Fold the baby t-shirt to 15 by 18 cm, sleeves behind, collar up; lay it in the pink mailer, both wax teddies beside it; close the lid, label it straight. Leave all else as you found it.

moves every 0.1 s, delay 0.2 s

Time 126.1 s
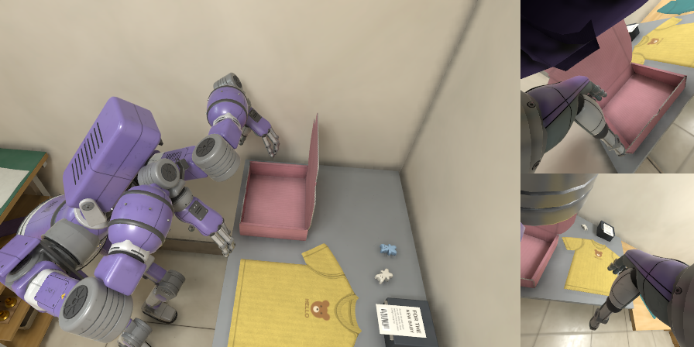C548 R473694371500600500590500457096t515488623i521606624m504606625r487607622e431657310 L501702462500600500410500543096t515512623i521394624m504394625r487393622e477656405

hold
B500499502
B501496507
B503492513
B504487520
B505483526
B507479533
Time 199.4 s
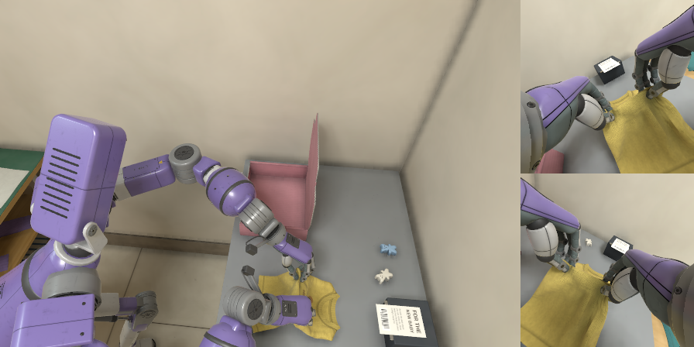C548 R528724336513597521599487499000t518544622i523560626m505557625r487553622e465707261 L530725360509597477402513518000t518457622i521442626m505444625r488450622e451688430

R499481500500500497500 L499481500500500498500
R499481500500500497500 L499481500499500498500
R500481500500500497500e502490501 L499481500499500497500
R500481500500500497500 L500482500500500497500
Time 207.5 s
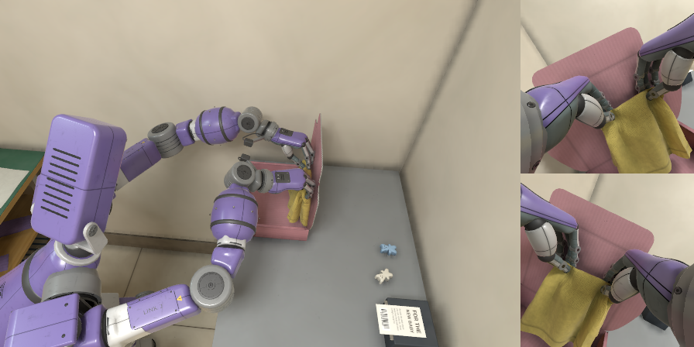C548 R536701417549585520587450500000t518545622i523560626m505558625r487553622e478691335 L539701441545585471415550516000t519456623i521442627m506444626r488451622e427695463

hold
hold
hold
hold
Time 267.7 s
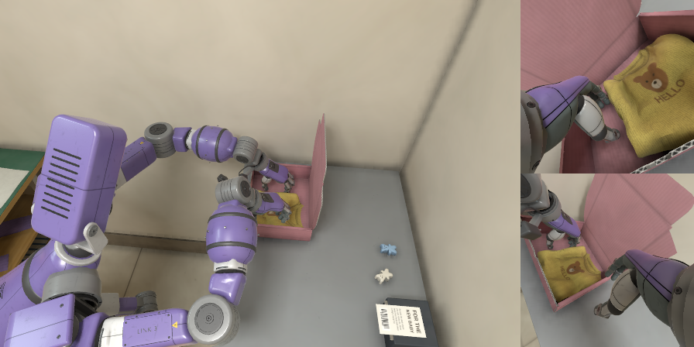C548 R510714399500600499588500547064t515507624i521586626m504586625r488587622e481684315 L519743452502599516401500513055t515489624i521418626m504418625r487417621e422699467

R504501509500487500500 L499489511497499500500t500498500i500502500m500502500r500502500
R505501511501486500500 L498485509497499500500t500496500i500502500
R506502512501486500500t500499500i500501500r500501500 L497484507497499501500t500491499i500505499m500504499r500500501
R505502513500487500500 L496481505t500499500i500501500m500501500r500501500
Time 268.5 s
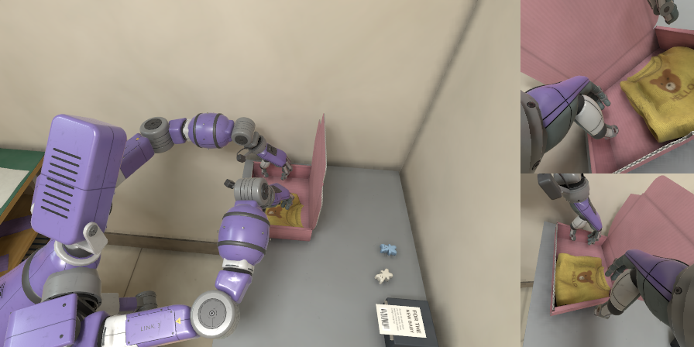C548 R514715408500600499564500577065t515507624i521587626m504586625r488587622e481687319 L517731459502600508401501511042t516480624i521424625m504422625r487422621e420694468

R505506515500487500500 L493475502497499500500t500499500i500502500m500503500r500503500
R505507516501488500500 L493477501497500500500t500496500i500503500m500502500
R505508517501488500500t500499500i500501500r500501500 L493478500t500504501r500502500e497489501
R506510518500488500500 L493479501499500500500t500500501i500500501r500502500e497488501
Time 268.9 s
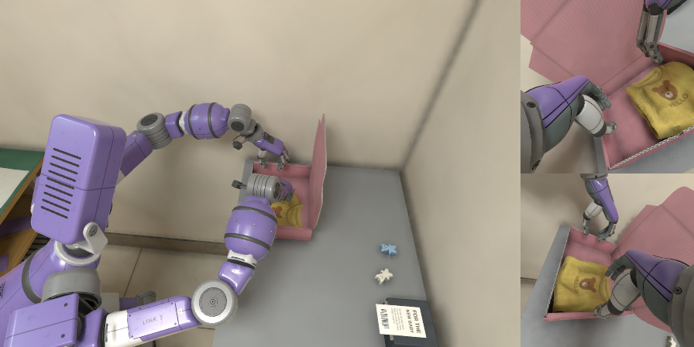C548 R516717415500600499548501588066t515507624i521587626m504587625r488587622e480689326 L514720459501600504400501510034t515475624i521427625m504425625r487425621e418691469

R505511518500489500500 L493480501498500500500t500495499i500503500m500502500r500502500
R504513516500489499500e493499524 L494483501498500500500t499500500i500499500m500501500r500502500
R504514513500489499500e492497520 L496488501t500502500i500501500m500503500
R504513510500491500500e491498519 L498493500499500501500
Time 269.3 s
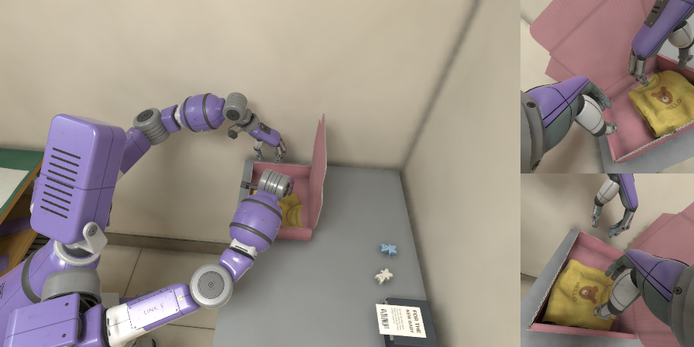C548 R518722423499600500532501595067t515506624i521588626m504587625r488588622e477691336 L511711459501600501401501510031t515474624i521429625m504426625r487428621e417687469

R503514508500494500500e492500516 L500496500t500502500
R502514506500496500500e494502512
R501513504500497499500e497503507
R501510503500497499500e497503506 L500500499
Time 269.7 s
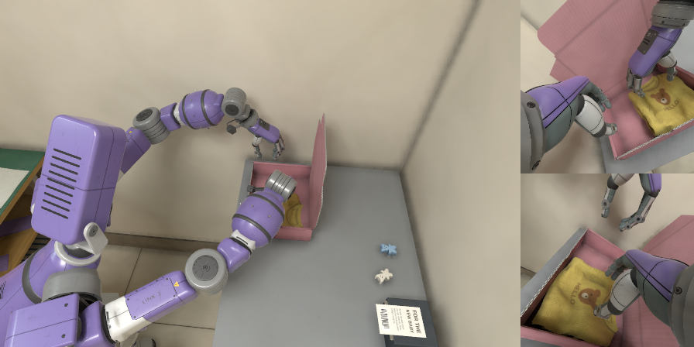C548 R519728427500600499520501598067t515506624i521588626m504587625r488588622e473690344 L510708460500600500401500510033t515477624i521429626m504429625r487429621e417685469

R501507502501498500500e498501504
hold
R500501500500500500500
hold
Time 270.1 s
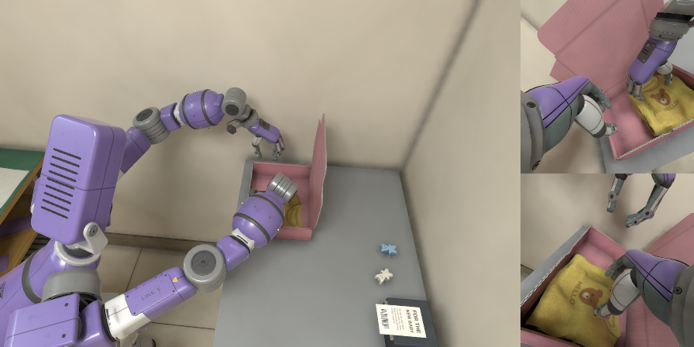C548 R520732428500600500517500599067t515506624i521588626m504587625r488588622e472691347 L510708459500600500401500510033t515477624i521429626m504429625r487429621e417685469

hold
R500506498
R499511496
R499515495
R498514496
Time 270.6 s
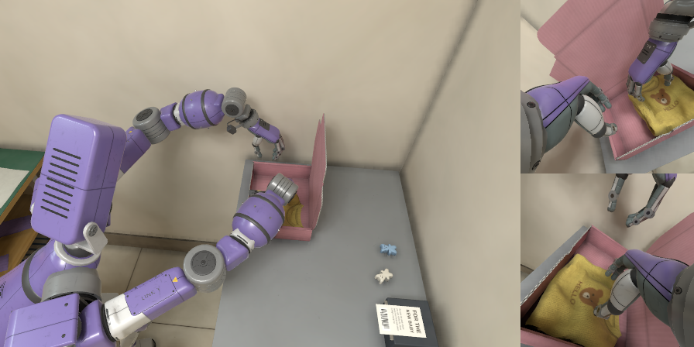C548 R520733428500600500517500599067t515506624i521588626m504587625r488588622e472692347 L510708460500600500401500510033t515477624i521429626m504429625r487429621e417685469

R498514497
R498513497
R499508497
hold
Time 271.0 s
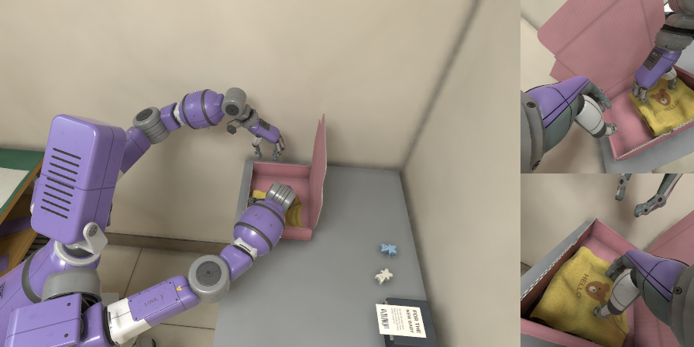C548 R519739426500600500517500599067t515506624i521588626m504587625r488588622e475696342 L510708459500600500401500510033t515477624i521429626m504429625r487429621e417685469

hold
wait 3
R500502500
R500503500
R500504500
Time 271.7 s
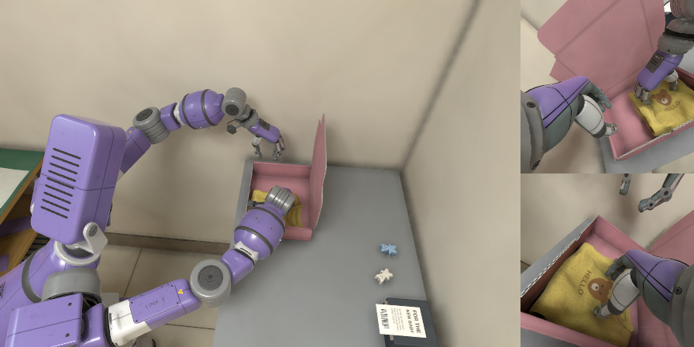C548 R519741425500600500517500599067t515506624i521588626m504587625r488588622e475697341 L510708459500600500401500510033t515477624i521429626m504429625r487429621e417685469

R500503500
R500503500
R500503500
R500504500t501500500
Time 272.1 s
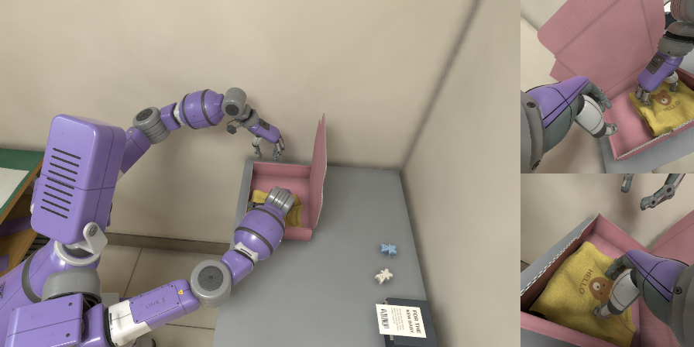C548 R519742425500600500517500599067t515506624i521588626m504587625r488588622e475698341 L510708459500600500401500510033t515477624i521429626m504429625r487429621e417685469

Rm500501500
hold
R501503500t501503500i500499500m500499500r500496500
Rt501509500i500496500m500497500r500494500
R501503500t501517499i500491500m500495500
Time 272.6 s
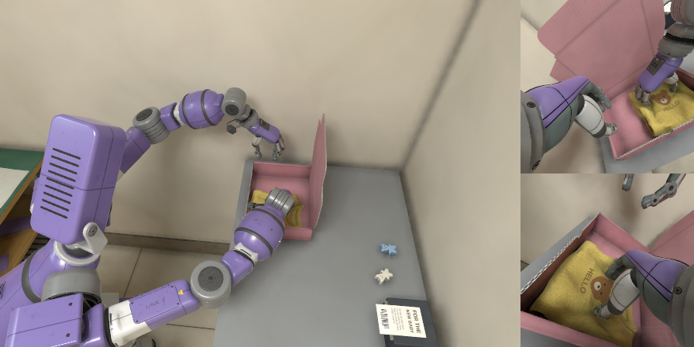C548 R519743425500600500517500599067t515506624i521588626m504588625r488588622e475698341 L510708459500600500401500510033t515477624i521429626m504429625r487429621e417685469

R502503500t502527497i499486499m500492499r500496500
Rt502529495i499484498m500490499r500496500
R502504500t501519496m500490499r500492500
Rt500507499m500494500r500494500
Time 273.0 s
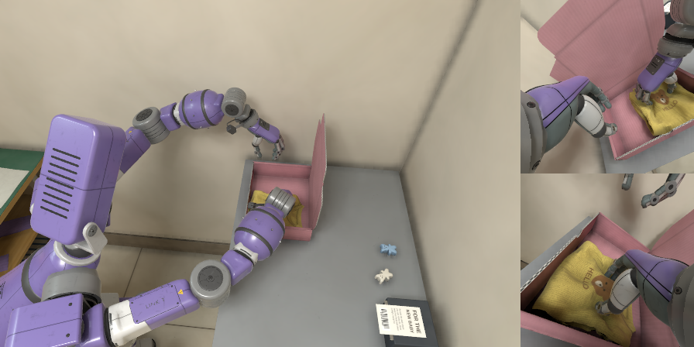C548 R519743425500600500517500599049t515518624i521580625m504583625r488582622e475698341 L510708459500600500401500510033t515477624i521429626m504429625r487429621e417685469

R501502500t499492503i500502501m500500501r500499500
R501502499t499483503i501507501m500504501r500503500
R502502499t498481503i501509501m500505501r500504500
Rt499483502i501506501m500502501r500501500
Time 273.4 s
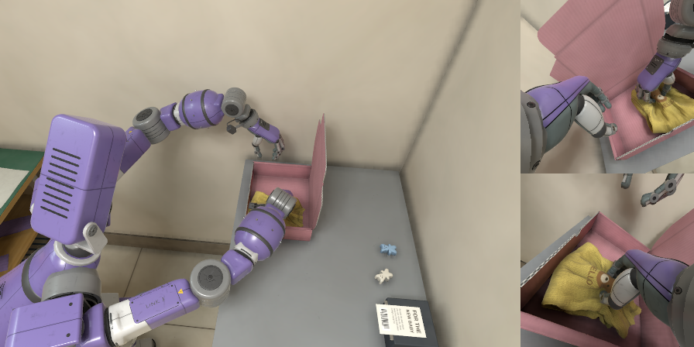C548 R519743425500600500517500599025t517533621i520571624m504575624r488576622e475698342 L510708459500600500401500510033t515477624i521429626m504429625r487429621e417685469

R502503500t499487501i500504501m500501501
Rt499492501i500500501m500498501r500497500
R502504499t499494501
Rt499500500i500499500m500499500r500495500
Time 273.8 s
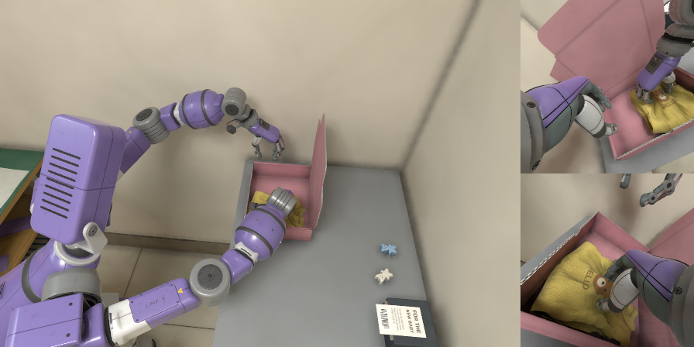C548 R520743425500600500517500599046t515518624i521578625m504578625r488579622e475698342 L510708459500600500401500510033t515477624i521429626m504429625r487429621e417685469

R502504498t500512499i500494499m500497499r500495500
R503504498t501524495i499488497m500494498
Rt502535490i499481495m500490497r500497500
R502503500t502530490i499484496m500491498r500496500
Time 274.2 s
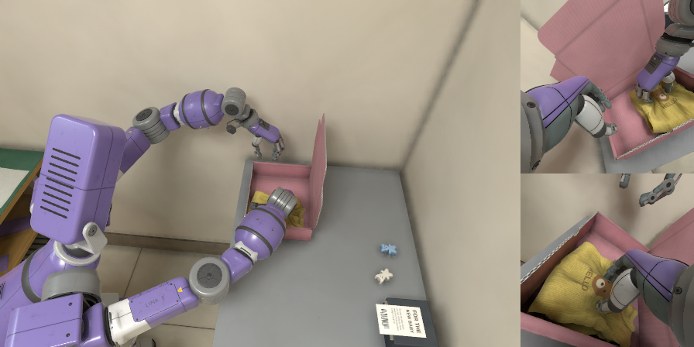C548 R520743425500600500517500599045t516517624i521576626m504576625r488574622e475698343 L510708459500600500401500510033t515477624i521429626m504429625r487429621e417685469

Rt501513496i500491498m500493499r500494500
R500502500t500501501i500496500m500497501r500494500
Rt500497502i500498501r500495499
Rt500496502r500496499
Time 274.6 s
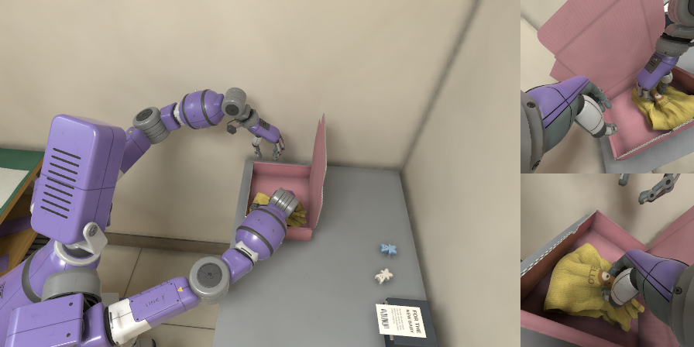C548 R521744425500600500517500599011t516540619i520565623m504568623r488569622e474698343 L510708459500600500401500510033t515477624i521429626m504429625r487429621e417685469

Rt500495502i500499501m500498501r500496500
Rt499495502i501500501
Rt499495502r500497500
hold
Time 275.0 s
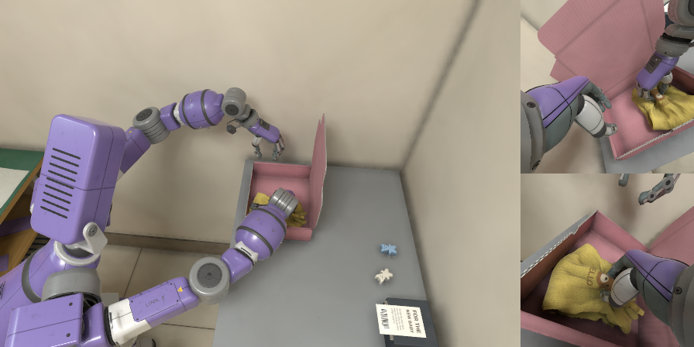C548 R521743425500600500517500599015t516536622i520564624m504567624r488564622e474698343 L510708459500600500401500510033t515477624i521429626m504429625r487429621e417685469

Rr500497499
hold
Rt500497501
Rr500499500
hold
Rt499497501
hold
Ri500501500
hold
hold
hold
hold
hold
hold
hold
Rt500496501
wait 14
Rt499499500i500499500m500499500
Rt499497501i500500501r500501500
Rt499494501i500502500m500501500r500505500
Rt499492501i500505500m500504500r500508500
R501504499t499491501r500507500
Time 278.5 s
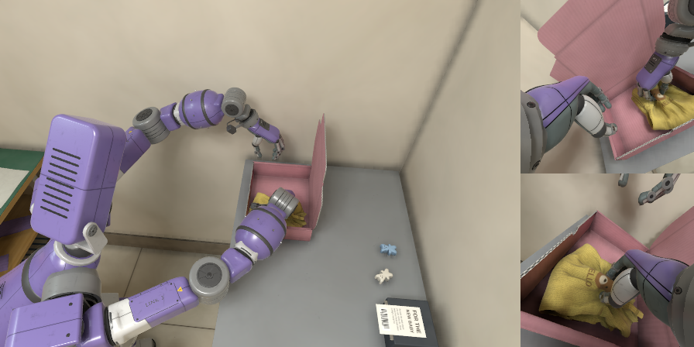C548 R521743425500600500517500599017t516533623i521564625m504566625r487562622e474698343 L510708459500600500401500510033t515477624i521429626m504429625r487429621e417685469

Rt500491501i500505500m500504500
Rt500490502i500505501m500504501r500503500
Rt500488501i500506501m500505501r500503500
Rt500488501i500506501m500505501
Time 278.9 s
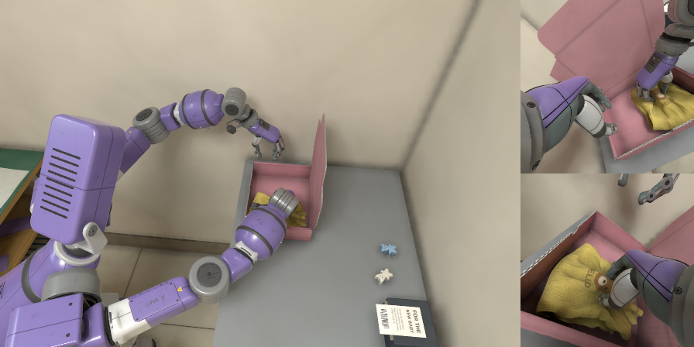C548 R521743425500600500517500599026t515528623i521569625m504569625r487569622e474698343 L510708459500600500401500510033t515477624i521429626m504429625r487429621e417685469

Rt500489501i500505500
Rt500490501i500505500m500504501r500502500
R500504499500499500500t500491500i500505499m500505500r500503500
Rt500491500i500505500m500505500r500503500
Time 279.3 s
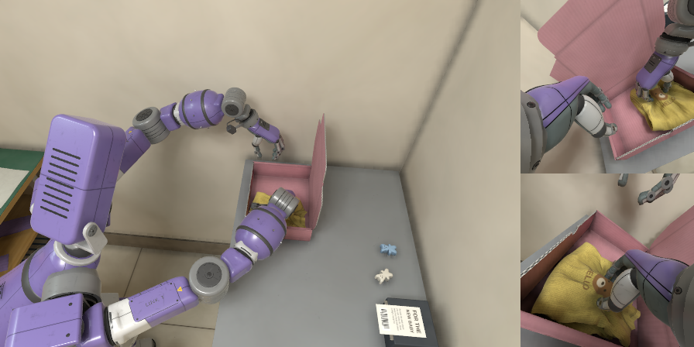C548 R521743425500600500517500599039t515520624i521574625m504573625r487572622e474698343 L510708459500600500401500510033t515477624i521429626m504429625r487429621e417685469

Rt500492500i500504500m500504500
R501504500t500497500m500502500r500499500
Rt500507500i500497500m500498500r500496500
Rt501516498i500492499m500495499
